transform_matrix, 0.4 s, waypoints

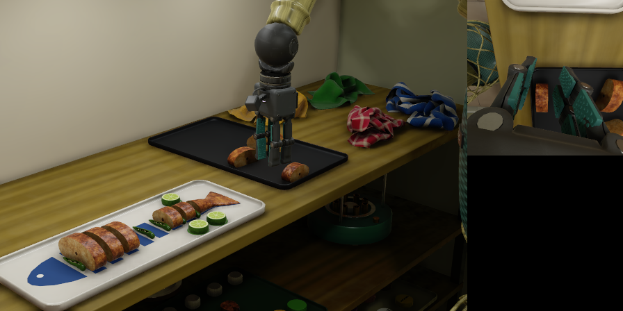R 557 -160 83, 0 1 -100, 68 -73 0, 36. Base. Camera 353 1331 656, 18 -92 -36, -98 -19 0
matrix: 0.730 0.683 0.004 0.557 0.683 -0.730 0.009 -0.160 0.009 -0.004 -1.000 0.083; gripper: 0.036
base: 0.000 0.000 0.000

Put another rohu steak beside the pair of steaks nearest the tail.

matrix: 0.537 0.843 0.001 0.516 0.843 -0.537 0.003 -0.219 0.003 -0.001 -1.000 0.070
